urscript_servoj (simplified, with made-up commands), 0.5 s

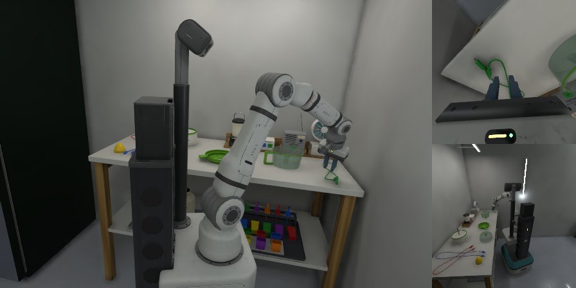R joints -22 18 98 18 47 -27, 576 257 58, 19 32 -93, -63 77 13, 21. Torso joints 237. Base. Camera -70 -689 452, 13 95 -30, 99 -12 6
servoj([-0.3766, 0.3165, 1.7136, 0.3079, 0.8282, -0.4631])
rq_move(207)
set_torso([0.237])
set_base([0.000, 0.000, 0.0000])

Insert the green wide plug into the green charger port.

servoj([-0.4173, 0.5149, 1.3815, -0.0020, 1.2324, -0.1724])
set_base([0.000, 0.000, -0.0001])
